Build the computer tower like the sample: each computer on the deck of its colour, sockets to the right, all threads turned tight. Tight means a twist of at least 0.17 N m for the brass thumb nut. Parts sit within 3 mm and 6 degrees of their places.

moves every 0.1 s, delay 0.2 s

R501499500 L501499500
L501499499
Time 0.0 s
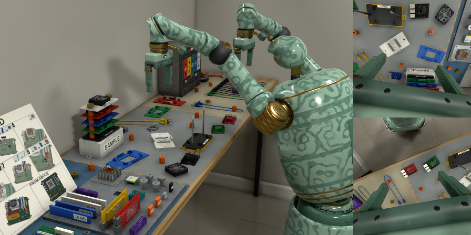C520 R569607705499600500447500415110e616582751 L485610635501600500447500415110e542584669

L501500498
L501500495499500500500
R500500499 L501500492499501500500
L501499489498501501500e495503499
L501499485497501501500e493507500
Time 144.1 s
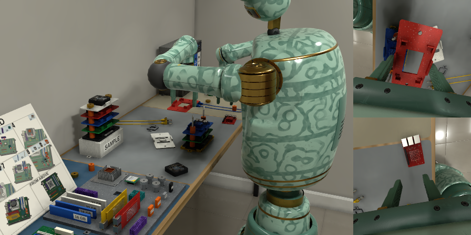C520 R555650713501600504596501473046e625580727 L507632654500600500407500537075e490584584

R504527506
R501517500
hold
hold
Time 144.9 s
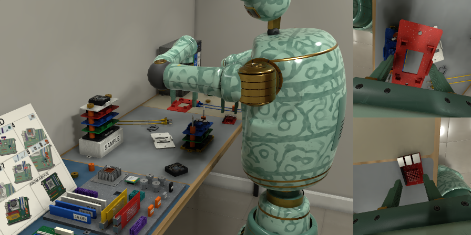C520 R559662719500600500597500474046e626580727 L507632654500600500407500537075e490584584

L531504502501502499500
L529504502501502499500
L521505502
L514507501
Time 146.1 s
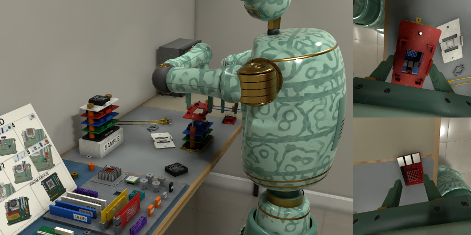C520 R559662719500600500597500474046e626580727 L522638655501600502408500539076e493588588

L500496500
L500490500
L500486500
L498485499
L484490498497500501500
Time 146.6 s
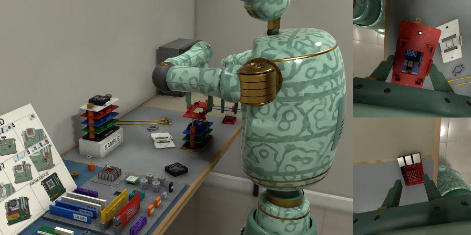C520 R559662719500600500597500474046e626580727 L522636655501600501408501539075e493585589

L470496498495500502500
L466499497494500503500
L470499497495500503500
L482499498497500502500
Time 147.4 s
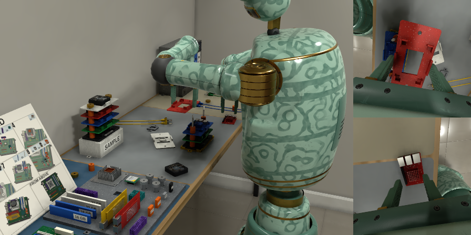C520 R559662719500600500597500474046e626580727 L507632654497600492408501539075e492581588

L512502501500499500500
L524503502501499500500
L530503502501499500500
L529503502501499500500
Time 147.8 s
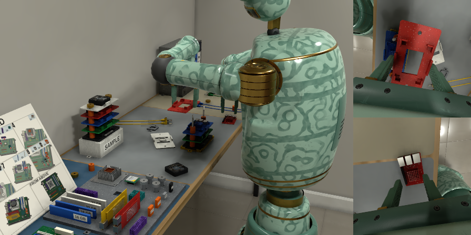C520 R559662719500600500597500474046e626580727 L511633654497600493408500538075e493581589

L522505501
L512506501
L505507500500499499500
L502507500
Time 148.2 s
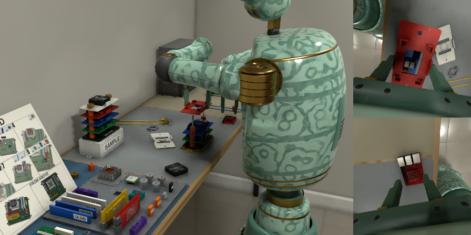C520 R559662719500600500597500474046e626580727 L521635655497600494407500537075e495581592

L500507499
L500507499
hold
hold
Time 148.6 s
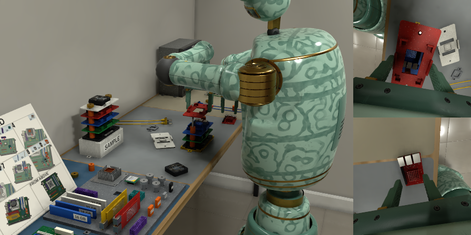C520 R559662719500600500597500474046e626580727 L522638655498600494407500537075e495583592

hold
R503504500 L501511500
R505508501500501500500 L500523500500501500500
R504511501 L500523500
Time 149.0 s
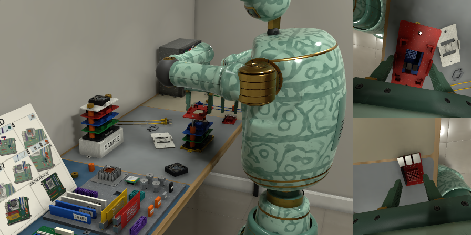C520 R559662719500600500597500474046e626580727 L522639655498600494407500537075e496585592

R501511500 L500516500
R500511500 L501508500
R500510500 L500502500501500500513
R500506500
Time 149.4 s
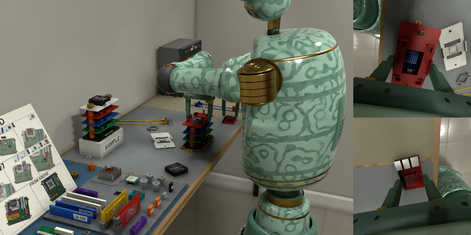C520 R560667719500600500596500474046e625581727 L522648655498600493407501537075e496590592

hold
hold
L501499499
hold
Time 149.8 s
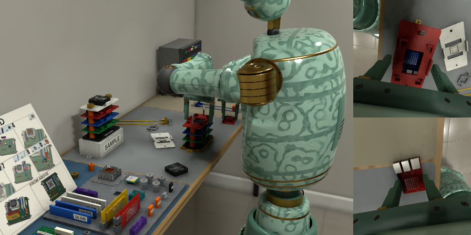C520 R560669719500600500596500474046e625581727 L522648655498600494407500538088e496590592

hold
hold
R500500499500500500476
hold
hold
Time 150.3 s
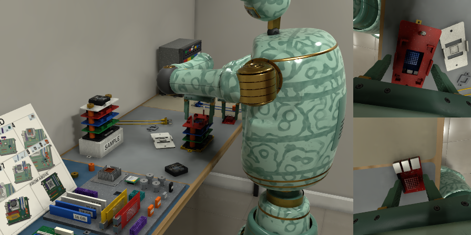C520 R560669719500600500596500474045e625581727 L522648655498600494407500538088e496590592

hold
R501491500 L500491500
R501476500 L500475500
R499464499 L497463497500499501495
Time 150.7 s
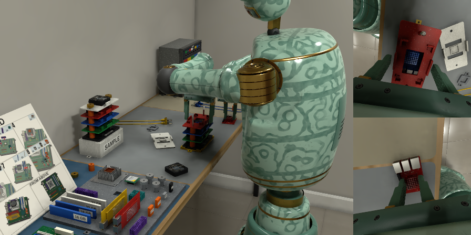C520 R561669719500600500596500474027e625581727 L522648655498600494407500538088e496589592

R498460497 L491459492500496500500
R489463491 L479465485500492500487
R476469482499501499500 L467477478500488500500e481485473
R466474474499502499500 L459487473501485500490
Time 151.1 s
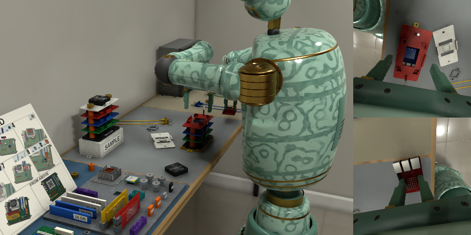C520 R560654718499600500596501473027e628578726 L519633653498600495406500534071e492577588

R461479469500502499500 L456493471501484500500
R460482467500502500500e450508510 L455497470500484500494
R459482467500503500500 L456502470500484500500
R459481468500503500500 L457507470501484500500
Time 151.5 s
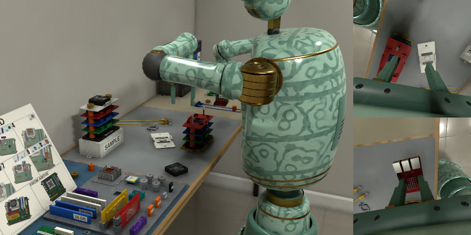C520 R545644707500600500596500471027e610582730 L502628642499600496401499513054e483575573

R460482468500502500500 L458512472501484501500
R460483466500502500500 L457514472500484501496
R462485464500502500500 L457515472500485500500
R466488460500503501500 L457515471501485500500e495515471
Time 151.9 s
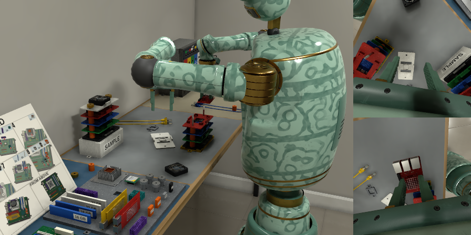C520 R527636693501600500594499467027e586582730 L483632630499600496401499488050e478577558

R472492455500503501500 L457515471501484501500
R479496456 L458515472501484501497
R484498463499501500500 L458515472501484501500
R491499475499501500500 L458515472501484501500
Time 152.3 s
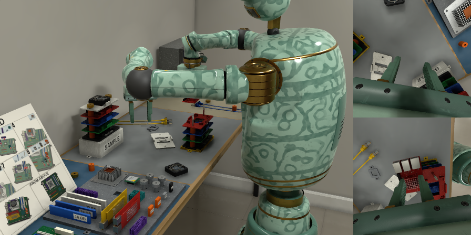C520 R513632676500600500593500464027e564580723 L464638617500600497406499466047e477583547

R497499488 L458515472501485501500
L459515473501485501496
L457514472501484501500
R500500500 L460516474501485501500
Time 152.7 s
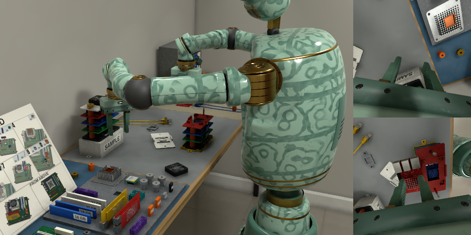C520 R509632667500600500593500463027e559579720 L446645605501600498416500445043e477587541

L464521477501487501500
L475526484501491501500
L488529493
L498523499500499501500
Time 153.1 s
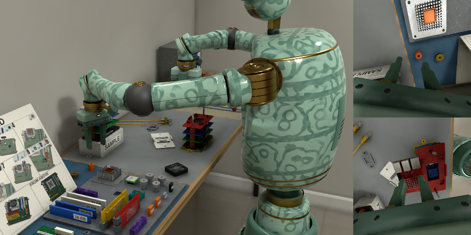C520 R509632667500600499593499463027e559579720 L430654594501600500430500429043e477592541

L501511501
R501499500
hold
hold
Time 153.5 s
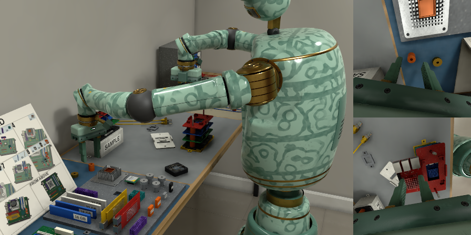C520 R509632667500600499593499463027e559579720 L428662593500600500431500427043e478595542

hold
hold
L500499501
hold
L501499501
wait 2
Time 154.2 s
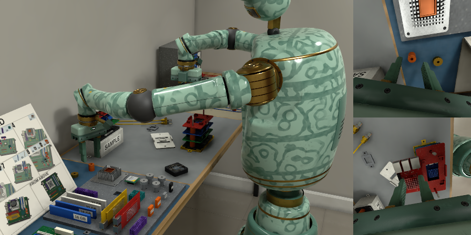C520 R509632667500600499593499463027e559579720 L428661594500600500431500427043e478595543

R502500498
R507505487500501501500
R514510475501501501500
R520511474
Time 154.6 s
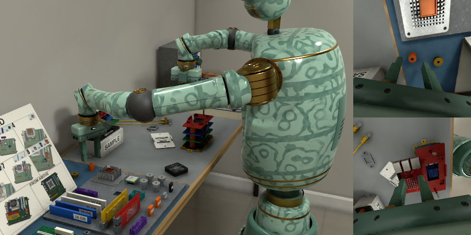C520 R510632666500600499593500462027e558579719 L428661594500600500431500428043e478595543

R523511480
R522512487
R517514492
R509513496
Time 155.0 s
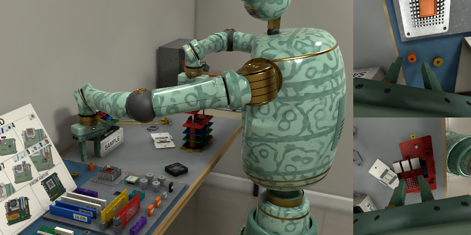C520 R518637656499600500592501462027e556581718 L428661594500600500431500427043e478595543

R504512499
R501510500
R500509500
hold
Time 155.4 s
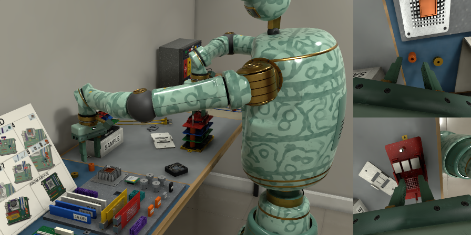C520 R521643655499600500592501462027e557585718 L428661594500600500431500427043e478595543

hold
hold
R501501500500500500511
hold
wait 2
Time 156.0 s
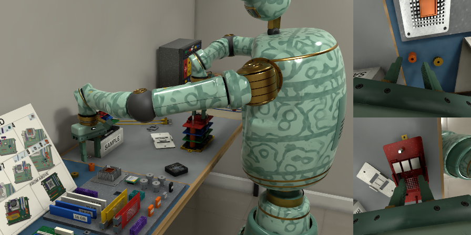C520 R521645655499600500592501462027e557586718 L428661594500600500431500427043e478595543

hold
hold
hold
hold
R500490500
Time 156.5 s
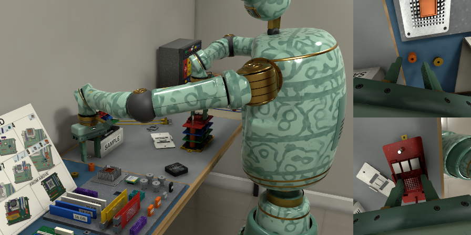C520 R521645655499600500592501462038e557586718 L428661594500600500431500428043e478595543

R500474500
R504467509
R511473525
R517484540500500500503
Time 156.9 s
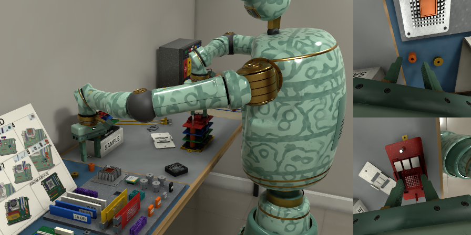C520 R521638655499600500592501462038e558580719 L428661594500600500431500427043e478595543

R521495548
R522503549
R522507548
R523510548
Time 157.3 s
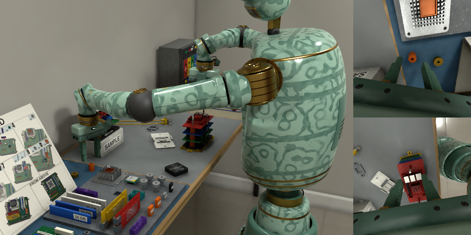C520 R529633673499600500592501462041e580579729 L428661594500600500431500428043e478595543

R524512549
R524512549
R524512549
R524512549
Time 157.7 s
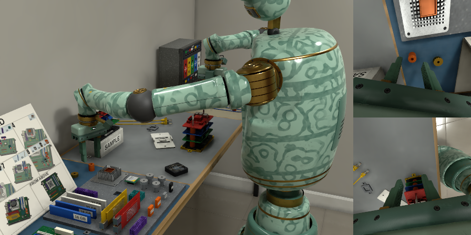C520 R539637693499600500592501462041e604581731 L428661594500600500431500427043e478595543

R523511549
R523511549
R523511548500500501500
R523511548
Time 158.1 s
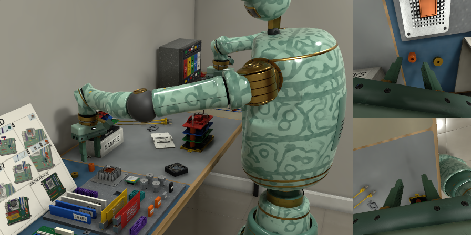C520 R549642714500600500592500462041e621580728 L428661594500600500431500427043e478595543

R523511548
R523511549501500500500
R524512549
R523514546
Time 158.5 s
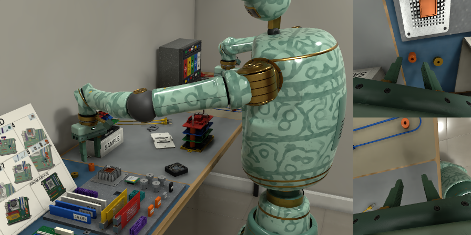C520 R559647735499600499592500462041e630578725 L428661594500600500431500427043e478595543

R520518541
R514524531
R506529515
R501524503
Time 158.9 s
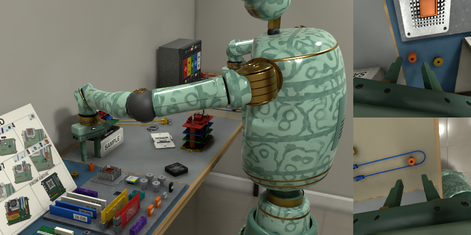C520 R569654754500600499592500462041e631578725 L428661594500600500431500427043e478595543

R500511499
hold
hold
hold
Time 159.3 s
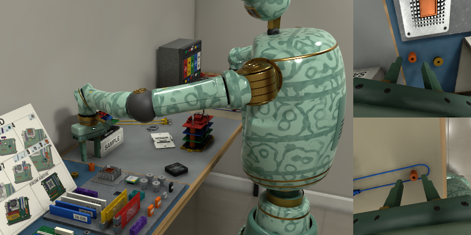C520 R570662756500600500592500462041e629579726 L428661594500600500431500427043e478595543

R502505499 L500506499
R504510498 L501512498
R503512499 L501514499
R501510499 L501512499
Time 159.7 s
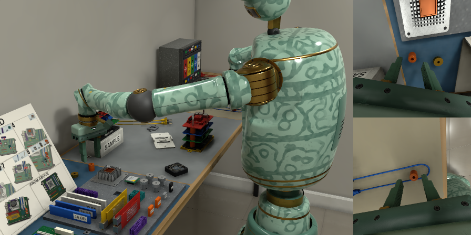C520 R570664756500600500593500462041e629579726 L428663594500600500431500427043e478596543

R500510499 L500511500
R500509500 L500510499
R500505500501500500500
L500501500
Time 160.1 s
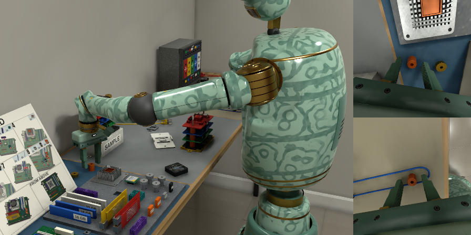C520 R570668756500600500593500462041e627580726 L428669593500600500431500428043e479599544

hold
hold
R500500500500500500473 L501500500500500500471
hold
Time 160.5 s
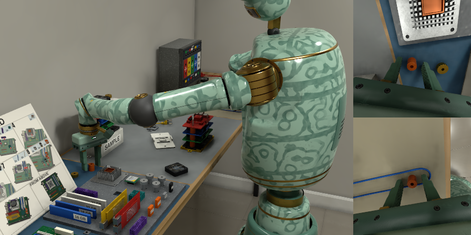C520 R570669756500600501593501462041e627580726 L428670593500600500431500427043e479599544

hold
hold
hold
R501499500500500500495
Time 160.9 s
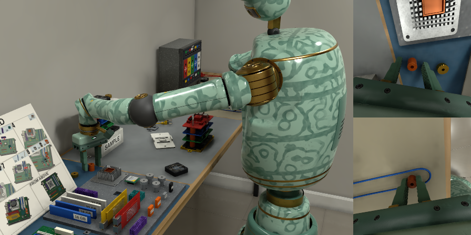C520 R570669756500600501593500462018e627580726 L428670594500600500431500427043e479599544

hold
hold
R500498499 L500497499500500500495
R500488499 L500484499
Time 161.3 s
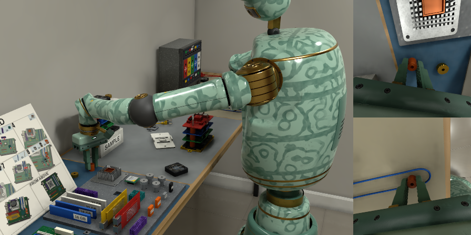C520 R571669756500600501593500462018e627580726 L428670594500600500431500427019e479599544

R500477500 L501470500
R501470500e510498496 L503463501
R501469500e510499496 L506463503500502500500e496480492
R500470500 L517467509500507499500
